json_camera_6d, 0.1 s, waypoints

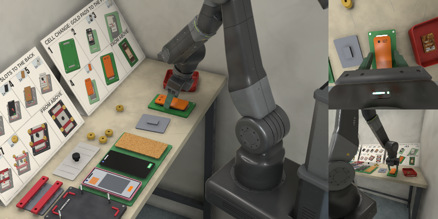R 25 -35 1895, -27 68 68, 43 -55 72, 62. Camera 1144, -3 -80 -60
{"arm": {"position": [0.025, -0.035, 1.895], "rotation": [-0.862, -0.486, 0.144, 0.429, -0.549, 0.718], "gripper": 0.062}}

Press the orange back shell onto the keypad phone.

{"arm": {"position": [0.034, -0.059, 1.877], "rotation": [-0.860, -0.489, 0.145, 0.434, -0.551, 0.713], "gripper": 0.062}}
